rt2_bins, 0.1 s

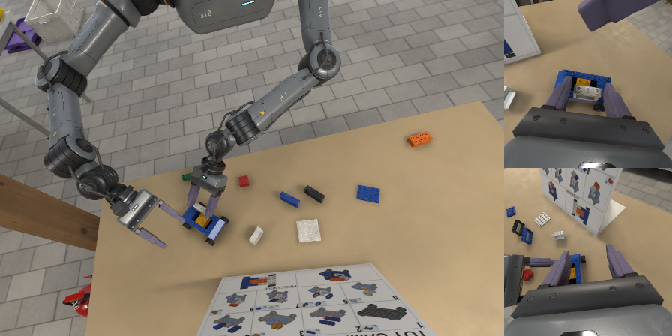R 683 -273 172, 52 55 -65, 73 -68 0, 65. L 604 -216 92, 58 -53 -62, -68 -74 0, 60. Camera 899 2 785, -49 -5 -87, 17 97 -15

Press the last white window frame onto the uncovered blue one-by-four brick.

0 128 128 128 128 128 128 78 128 128 132 128 128 129 93
